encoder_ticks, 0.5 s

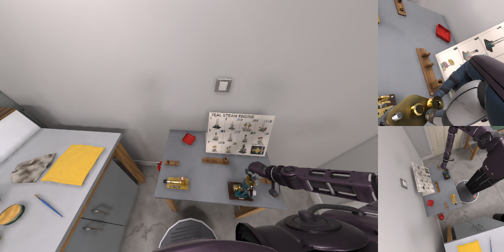R joints 20 89 -77 109 156 5 -89, 304 -355 193, 1 0 -100, 89 46 0, 8, tips 12 25 104, 13 53 105, 6 38 53, -8 34 48, -18 34 43. Torso joints 868. Base. Camera 127 -17 827, 66 -11 -75, -17 -99 0
2270,3056,1166,3284,3822,2102,1031,8,12,25,104,13,53,105,6,38,53,-8,34,48,-18,34,43,868,0,0,2048

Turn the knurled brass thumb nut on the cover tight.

2387,2937,1242,3044,3477,1439,779,12,12,23,104,13,55,105,6,37,57,-8,34,51,-17,33,46,868,0,0,2048
